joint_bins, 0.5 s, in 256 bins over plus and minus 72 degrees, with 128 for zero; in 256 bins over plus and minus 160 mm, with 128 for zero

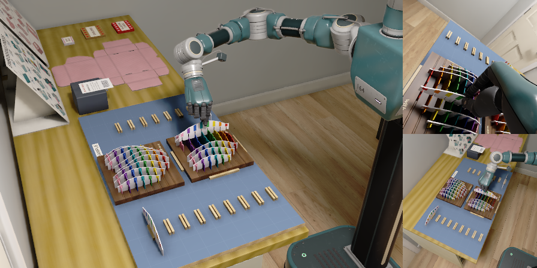R joints 66 65 -67 92 117 -71 -64, 508 -227 120, 0 8 -100, 11 99 8, 0, tips 15 38 124, 17 50 125, 6 45 62, -10 43 56, -22 42 51. Torso joints 659. Camera 956 889 947, -29 -75 -59, -93 37 -1

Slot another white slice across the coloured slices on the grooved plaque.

127 128 128 128 128 129 127 0 128 128 128 128 128 128 128 128 128 128 128 128 128 128 128 128
